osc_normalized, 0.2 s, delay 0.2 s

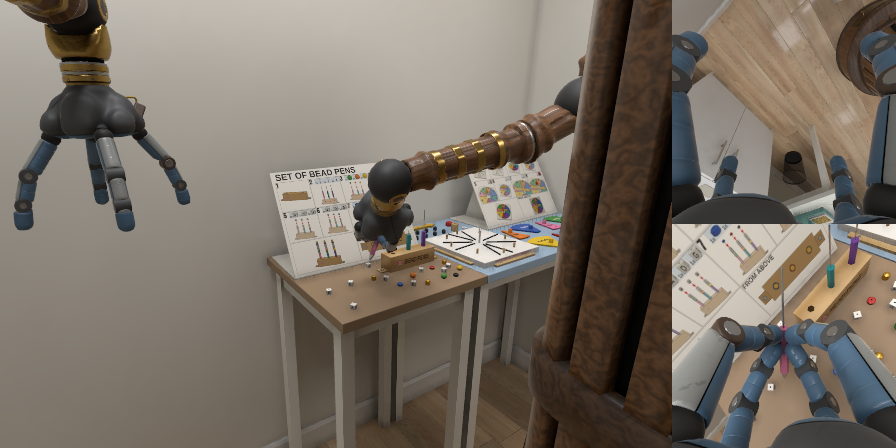R 542 20 926, 72 -33 -62, -68 -10 -73, 10, tips 0 -16 177, 15 0 177, 1 14 177, -14 -1 177. L 420 572 1090, 0 0 -100, 26 -97 0, 195, tips 0 110 179, 110 0 179, 0 -110 179, -110 0 179. Base. Camera -261 470 1225, 89 -37 -28, -39 -92 -2

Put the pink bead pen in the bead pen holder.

[0.079, -0.149, 0.025, -0.361, -0.251, 0.054, 1.00, 0.000, 0.000, 0.000, 0.000, 0.000, 0.000, -0.007, 0.000, 0.007, 0.000, 0.000, 0.000, 0.000, 0.000, 0.000, 0.000, 0.000, 0.000, -1.00, 0.000, 0.000, 0.000, 0.000, 0.000, 0.000, 0.000, 0.000, 0.000, 0.000, 0.000, 0.000, 0.000, 0.000, 0.000]
